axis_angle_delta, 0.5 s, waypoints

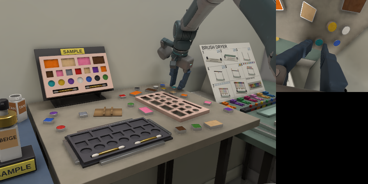R 523 -592 22, 22 -24 -95, 95 -15 26, 29. Base. Camera 132 315 291, 51 -80 -31, -84 -55 2

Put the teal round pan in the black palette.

position: 0.0 0.0 -0.3; gripper: 1.8
